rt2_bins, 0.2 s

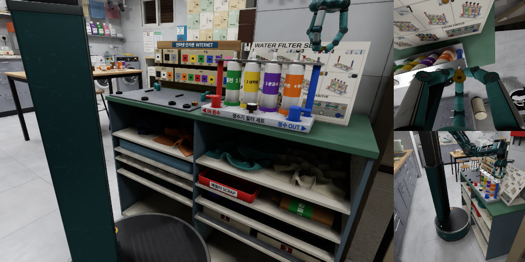R 557 -130 1004, 1 0 -100, -20 -98 0, 20, tips 0 -19 151, 16 9 153, -16 9 151. Base. Camera -57 -603 983, 39 85 -35, 91 -41 2

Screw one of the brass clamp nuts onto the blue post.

0 128 128 126 129 129 126 246 128 126 130 133 130 132 125 130 130 128 128 128
